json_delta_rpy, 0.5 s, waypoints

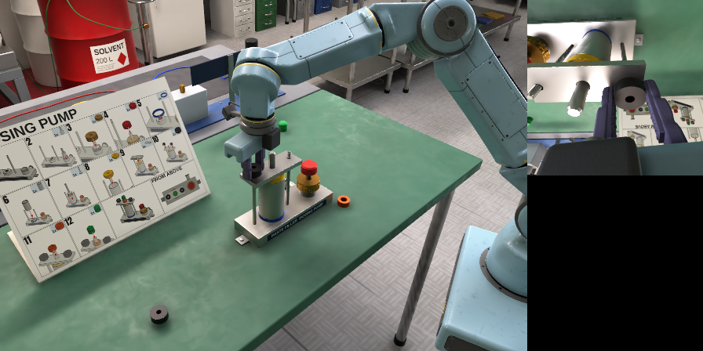R 599 178 178, 0 0 -100, 15 99 0, 29. Base. Camera 241 816 693, 38 -71 -59, -88 -48 0

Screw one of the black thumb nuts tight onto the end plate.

{"arm": {"position": {"x": -2.7, "y": 1.0, "z": 0.0}, "rotation": {"roll": 0.0, "pitch": 0.0, "yaw": -11.4}, "grip": 0.26}, "base": {"forward": 0.0, "left": -0.1, "turn_left": 0.0}}
